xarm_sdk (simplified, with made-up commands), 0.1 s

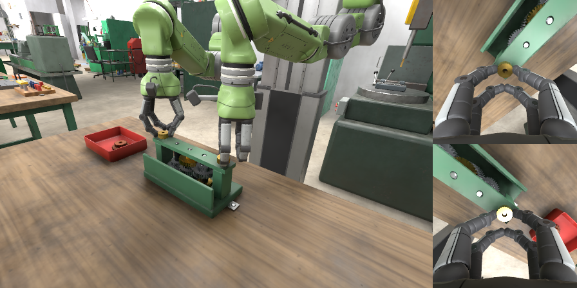R 492 -115 959, 0 0 -100, 61 -79 0, 22, tips 17 -19 147, 18 19 147, -18 4 142, -18 -7 142. L 498 105 960, 0 0 -100, -77 -64 1, 22, tips 19 19 147, 18 -19 147, -18 -6 142, -18 5 142. Base. Camera 832 311 1176, -72 -54 -44, -61 79 3
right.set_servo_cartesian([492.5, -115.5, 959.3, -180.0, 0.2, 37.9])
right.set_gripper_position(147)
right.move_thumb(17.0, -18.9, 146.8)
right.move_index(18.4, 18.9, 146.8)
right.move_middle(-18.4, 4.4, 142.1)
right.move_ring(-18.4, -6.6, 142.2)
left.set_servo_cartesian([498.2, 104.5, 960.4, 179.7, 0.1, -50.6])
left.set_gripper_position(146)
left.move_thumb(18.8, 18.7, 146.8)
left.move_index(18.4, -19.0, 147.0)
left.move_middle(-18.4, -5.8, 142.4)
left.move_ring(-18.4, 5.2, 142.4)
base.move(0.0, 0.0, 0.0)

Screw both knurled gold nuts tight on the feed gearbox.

right.set_servo_cartesian([494.1, -117.6, 959.5, -179.9, 0.3, 46.2])
right.set_gripper_position(63)
right.move_thumb(16.5, -19.4, 146.8)
left.set_servo_cartesian([496.2, 103.4, 960.7, 179.8, -0.2, -42.2])
left.set_gripper_position(63)
left.move_thumb(18.3, 19.2, 146.8)
left.move_index(18.4, -19.1, 147.1)
base.move(-0.1, 0.0, 0.0)
